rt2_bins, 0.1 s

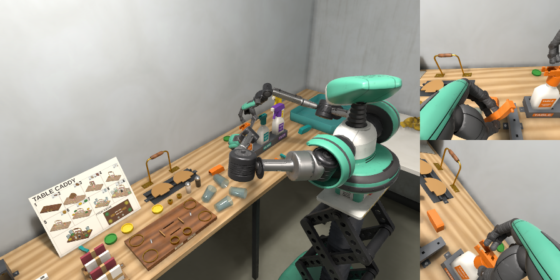R 631 -60 287, 1 0 -100, 93 37 1, 34, tips 15 21 124, 24 71 126, 7 70 125, -10 41 60, -22 40 55. L 520 119 254, 17 -51 -84, -95 -32 0, 9, tips 15 -31 125, 25 -55 126, 7 -56 125, -10 -43 56, -22 -42 51. Base. Camera -373 1062 1100, 66 -54 -52, -67 -74 -7

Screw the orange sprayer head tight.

0 127 129 123 128 128 137 168 128 128 128 128 128 128 128 128 128 128 126 130 128 128 128 128 128 128 128 128 128 255 128 128 128 128 128 128 128 128 128 128 128 128 128 128 128 128 128 128
